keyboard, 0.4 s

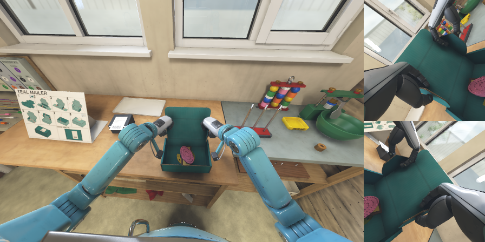R 117 440 371, 0 91 42, -47 -37 80, 21, tips 13 26 125, 21 62 125, 4 63 125. L -67 441 380, 5 91 42, -53 37 -76, 19, tips 13 -28 124, 21 -61 125, 4 -62 125. Base. Head 3 45. Camera 625, 0 71 71, 100 0 0

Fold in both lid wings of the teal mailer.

R> d19 f2 s4 i4 q23 l6 z21 thumb 1 -10 0 index 0 14 1 middle 0 13 1 L> a20 f2 s2 i4 e23 j6 z23 thumb 0 12 1 index 0 -16 0 middle 0 -15 1
